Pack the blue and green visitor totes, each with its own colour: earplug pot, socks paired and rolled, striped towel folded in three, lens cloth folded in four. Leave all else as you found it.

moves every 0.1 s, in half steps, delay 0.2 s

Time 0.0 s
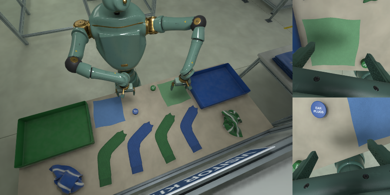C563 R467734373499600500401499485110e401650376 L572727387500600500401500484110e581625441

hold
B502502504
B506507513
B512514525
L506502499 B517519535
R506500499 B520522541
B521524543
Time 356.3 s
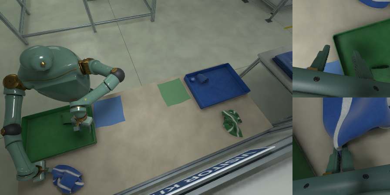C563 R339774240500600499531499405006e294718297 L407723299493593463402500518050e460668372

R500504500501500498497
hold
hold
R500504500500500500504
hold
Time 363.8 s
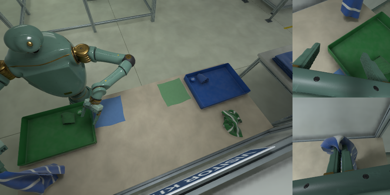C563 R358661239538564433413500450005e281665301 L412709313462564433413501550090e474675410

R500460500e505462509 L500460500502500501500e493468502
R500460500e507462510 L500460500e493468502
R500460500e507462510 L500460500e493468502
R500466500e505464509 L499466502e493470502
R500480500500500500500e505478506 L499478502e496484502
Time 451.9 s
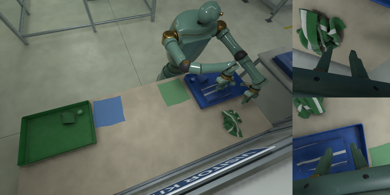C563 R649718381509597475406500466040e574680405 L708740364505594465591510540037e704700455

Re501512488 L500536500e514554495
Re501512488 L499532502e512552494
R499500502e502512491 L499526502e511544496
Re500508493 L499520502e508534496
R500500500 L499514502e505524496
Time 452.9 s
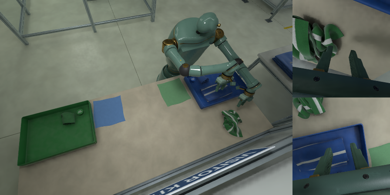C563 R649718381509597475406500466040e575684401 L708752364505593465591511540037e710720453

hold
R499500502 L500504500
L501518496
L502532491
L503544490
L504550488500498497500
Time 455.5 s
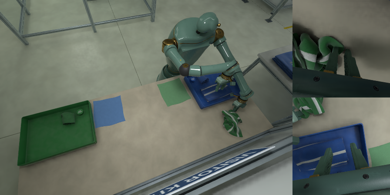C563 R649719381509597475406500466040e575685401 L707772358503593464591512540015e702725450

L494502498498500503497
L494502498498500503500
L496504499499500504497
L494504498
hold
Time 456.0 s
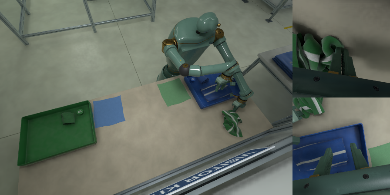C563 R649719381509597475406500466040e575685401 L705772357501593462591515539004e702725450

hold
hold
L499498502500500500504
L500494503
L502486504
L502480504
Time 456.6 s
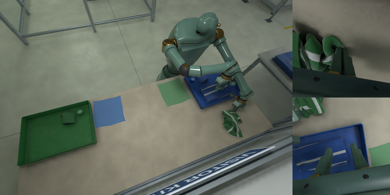C563 R649719381509597475406500466040e575685401 L704772357500592462590517539002e702725450

L503476502
L503476502
L503474502
L502474504500502500500
L500472503
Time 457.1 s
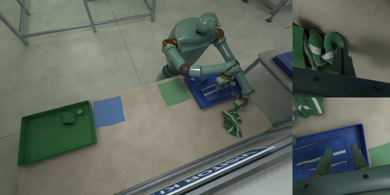C563 R649719381509597475406500466040e575684401 L705767357500593462590517539002e703724450

L500468503
L502466504
L501468506
L502474504
L500480503
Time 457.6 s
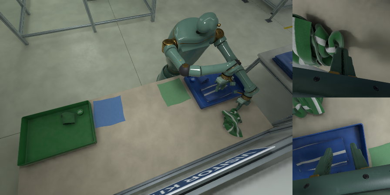C563 R649719381509597475406500466040e575684401 L706760358499592462591517539002e705721451

L500488503
hold
hold
hold
L499490502499496502490
L497480500498492503500
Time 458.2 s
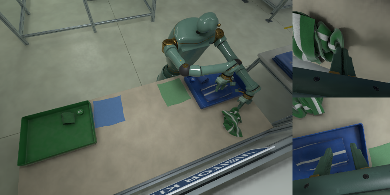C563 R649719381509597475406500466040e575684401 L706756359499593462591517539002e705720450

L497464500498486503500
L497454500496480505500
L497448500495478506500
L496446502495478506500
L496446502495476506500
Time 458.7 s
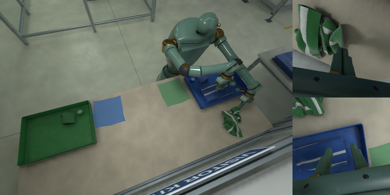C563 R649719381509597475406500466040e575684401 L706750358501592460586520547002e706718450

L497446500495476506500
L499446502496476505500
L497446500496478505500
L496446502495478506500
L496448502495478506500
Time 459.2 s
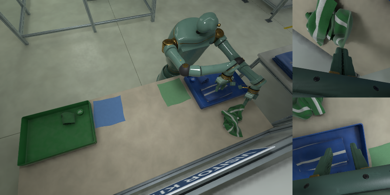C563 R649719381509597476406500466040e575684401 L705736358504590456573527563002e707714450

L496446502494476508500
L493446502493474510500
L492444504490472510500
L490444503489472511500
L490442503487472513500
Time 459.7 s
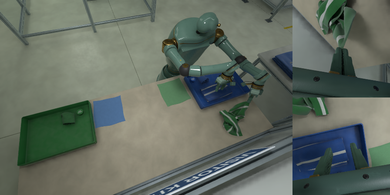C563 R649719381509597476406500466040e575684401 L704723359508588453557535575002e707708449

L489444504489472514500
L489444504489472514500
L489444504489470514500
L489444504487470513500
L489442504487470513500
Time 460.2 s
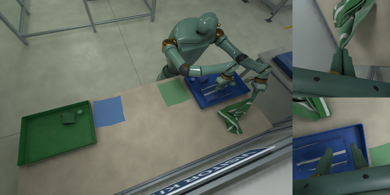C563 R649719381509597475406500466040e575684401 L702708359511584446532548582002e707703448

L491442505487472513500
L491444505487472513500
L491444505487472513500
L490444503489470511500
L489444504487470513500
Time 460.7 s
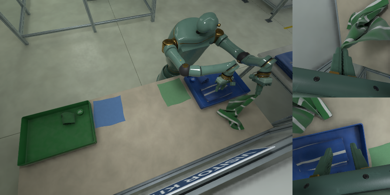C563 R649719381509597475406500466040e575684401 L699694360516579440504560580002e706696447

L491446505489472511500
L494458505491480511500
L495470504494486508500
L498484503
L499492502
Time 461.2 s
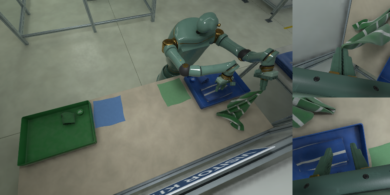C563 R649719381509597475406500466040e575684401 L697681361522575437478566572002e702688446

hold
hold
hold
hold
L500498503500498500500
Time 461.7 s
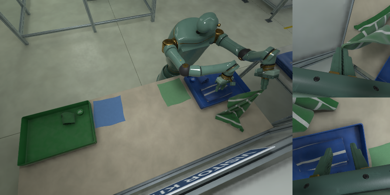C563 R649719381509597476406500466040e575684401 L697679361523574437475567570002e702687446

hold
L498498503
hold
hold
hold
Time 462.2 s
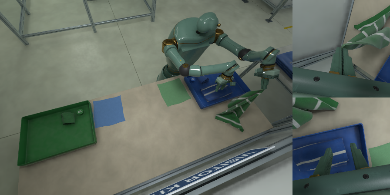C563 R649719381509597475406500466040e575684401 L697679361523574437475567570002e702687446

R499496502 L499496502
R499488502e496480505 L499488502e499492504
R499476504e494460511 L499474504497500500500e497478508
R499462504e494444518 L498460506e491462511
R498452506498500499500e496438522 L497450508e487450513
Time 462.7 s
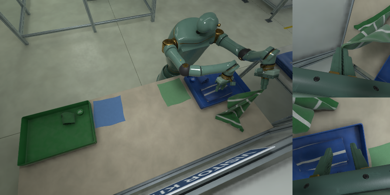C563 R649718381508597476406500466040e575683401 L697678361523575438475567570002e701686446

R498446503e499436522 L498446506e483442512
R499442502e500436523 L499440502e479438511
R500448503e503444520 L500446500e480442510
R499460502e501458516 L499458502e487454510
R500462500e502462514 L499462502e487460510
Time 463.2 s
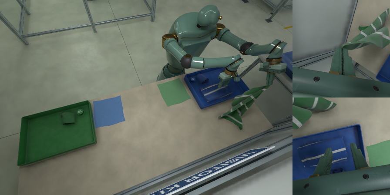C563 R649705381509596475406500466040e574667406 L697665362523574437475567570002e697673449

R500458500e503458515 L500458500e486454512
R499456502e503456515 L499456502e484452511
R499456502e503458515 L498456503e486454512
R500458500e503458515 L499456502e486450512
R500454500e503454515 L500454500e483444509
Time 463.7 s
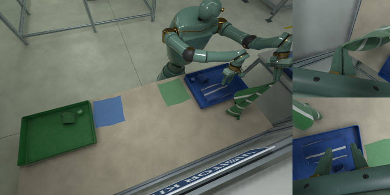C563 R649695381509596475406500466040e575656411 L697654362523574437475567570002e693660452

R499456502e503456515 L500456500e483448509
R499454502e505456514 L500454500e483448509
R502456501e505458514 L500456500e484448508
R502456501e505458514 L500456500e484448508
R500458500e504460511 L500458500e482448507
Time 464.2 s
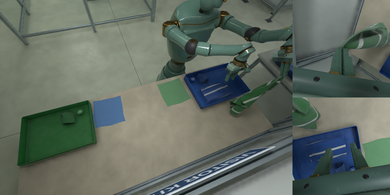C563 R649683381509596475406500466040e576644415 L697643362523574437475567570002e689646454

R498464499500500500500e504466508 L500464500e484456505
R498476499e504474505 L500476500e490470503
R500488500e500486503 L500488500500500500500e494486501
Re502500501 L500498500e495496496
hold
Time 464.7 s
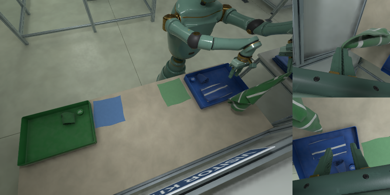C563 R649674381509596475406500466040e577635418 L697634361523574437475567570002e685634456

hold
R499496502500500500500
hold
hold
hold
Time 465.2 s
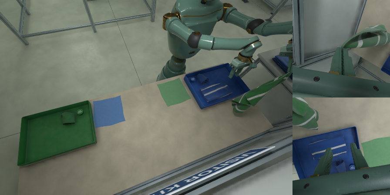C563 R649674381509597475406500466040e577635417 L697634361523574437475567570002e684634455

hold
hold
hold
hold
hold
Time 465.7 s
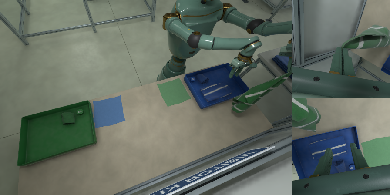C563 R649674381509597475406500466040e577635418 L697634361523574437475567570002e684634456

hold
hold
hold
hold
hold
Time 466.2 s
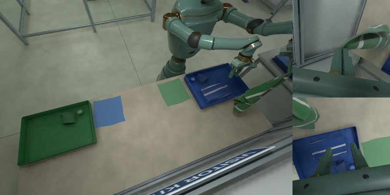C563 R649674381509597475406500466040e577635418 L697634361523574437475567570002e684634456

hold
hold
hold
hold
hold
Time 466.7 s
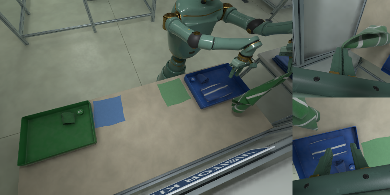C563 R649674381509597475406500466040e577635418 L697634361523574437475567570002e684634456

hold
hold
hold
hold
hold
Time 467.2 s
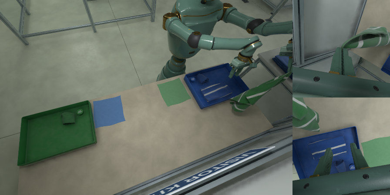C563 R649674381509597475406500466040e577635418 L697634361523574437475567570002e684634456

hold
hold
hold
hold
B500497500
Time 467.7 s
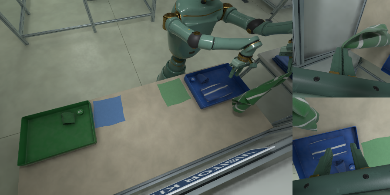C563 R649674381509597475406500466040e577635418 L697634361523574437475567570002e684634456

B500492500
B500486500
B500479500
B500473500
B500467500
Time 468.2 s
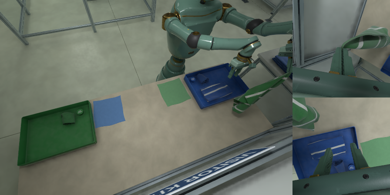C563 R646674380508597475406500466040e574635417 L694634360523574437475567570002e682634455

B500461500
B500456501
B500451500
B500446500
B500443500
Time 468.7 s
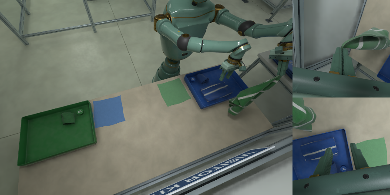C563 R629674374508597475406500466040e557635411 L677634354523574437475567570002e665634449

B500440500
B500437500
B500435501
B500434501
B500433500
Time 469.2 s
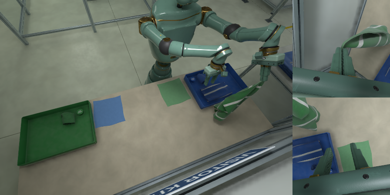C563 R601674364509597475406500466040e529635400 L649634344523574437475567570002e636634439

B500433500
B500434500
B500435500
B500437500
B500440501
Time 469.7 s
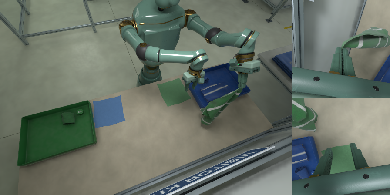C563 R568674352509597475406500466040e497635389 L616634333523574437475567570002e604634427

B500443501
B500447500
B500450500
B500456500
B500462500
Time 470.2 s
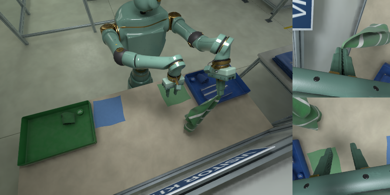C563 R540674342509597475406500466040e468635378 L588634323523574437475567570002e575634417

B500467500
B500473500
B500479500
B500485500
B500492500
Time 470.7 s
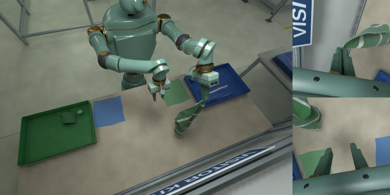C563 R521674335509597475406500466040e450635372 L569634316524574437475567570002e557634410

hold
hold
hold
hold
hold
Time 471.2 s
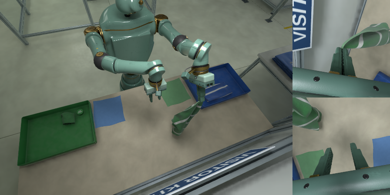C563 R518674334509597475406500466040e446635371 L566634315523574437475567570002e553634409

hold
hold
hold
hold
hold
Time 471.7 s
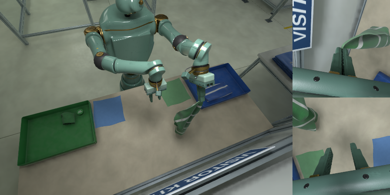C563 R518674334509597475406500466040e446635371 L566634315523574437475567570002e553634409

hold
hold
hold
hold
hold
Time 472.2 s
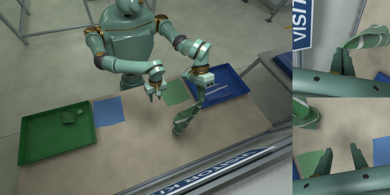C563 R518674334509597475406500466040e446635371 L566634315523574437475567570002e553634409

hold
hold
hold
hold
hold
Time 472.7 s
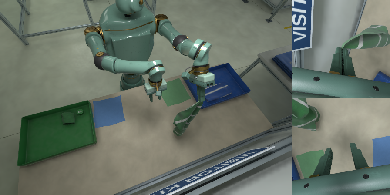C563 R518674334509597475406500466040e446635371 L566634315523574437475567570002e553634409

hold
hold
hold
hold
hold
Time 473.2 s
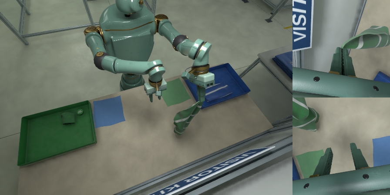C563 R518674334509597475406500466040e446635371 L566634315523574437475567570002e553634409

hold
hold
hold
hold
hold
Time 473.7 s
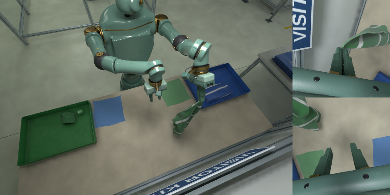C563 R518674334509597475406500466040e446635371 L566634315523574437475567570002e553634409

hold
hold
Le512490507
Le520484513
L500496503e521478516
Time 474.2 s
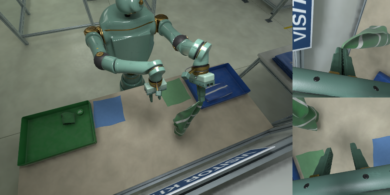C563 R518674334509597475406500466040e446635371 L566634315523574437475567570002e553634409

Le514476511
Le513478513
Le513478515
Le510478513
Le506476512
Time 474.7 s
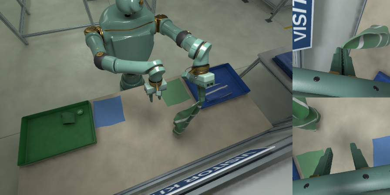C563 R518674334509597475406500466040e446635371 L566634315524574437475567570002e557629412

L500496503499498502500e506478512
R498502503497498498500 L497496508499496502500e508482509
R498506506491498495500 L489498511500492500500
R495510509483496492500 L481500518500486500500
R496512512479494489500 L477500523500480500500
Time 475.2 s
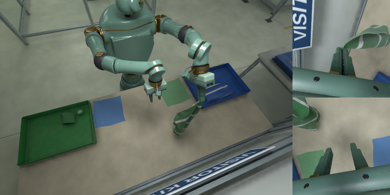C563 R518674334509596475406500465040e445635370 L566634315524574437474567569002e559624415

R495514514477492487500 L475500526502478501500
R495516516477492487500 L472500526502478501500
R493516515477492487500 L472500526500478500500
R495516516477492487500 L474500528500478500500
R496514515477492487500 L474502528502478501500
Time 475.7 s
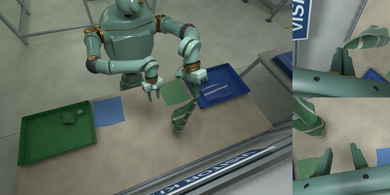C563 R517677337520589459408502460040e435638366 L560634320534574442463567564002e561622416

R496514515477494487500 L474502528502478501500
R495514514477494487500 L472500526502478501500
R495514516477492487500 L472500526500478500500
R495512516475492486500 L472500526500478500500
R495514516475492486500 L474500528500476500500
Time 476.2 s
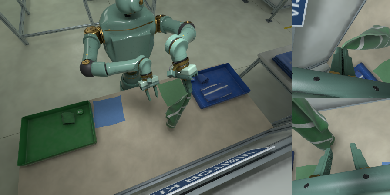C563 R516681341533575443412503453040e426643364 L553635327544574449451567556002e558619417

R495514516477492487500 L474502528502476501500
R497512518477492487500 L472502526502478501500
R495512516474494488500 L474500528502478501500
R495514516474494488500 L472500529500478500500e470478502
R495514519477492487500 L474500528500478500500e466476504
